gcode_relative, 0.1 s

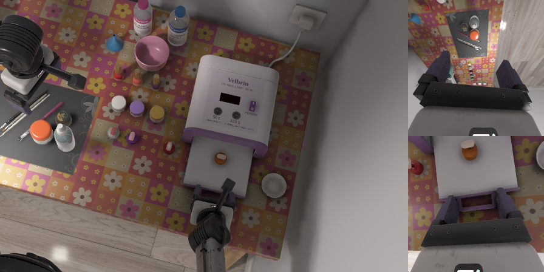R 407 -498 27, 73 4 -68, 5 -100 0, 76. L 440 -83 358, 0 -3 -100, -97 26 -1, 94. Camera 27 -415 1426, 36 -1 -93, 24 -96 11

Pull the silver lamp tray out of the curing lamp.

T1 G91 G1 X-4.9 Y-0.5 Z0.0 A0.0 B0.0 C0.0 S66.0
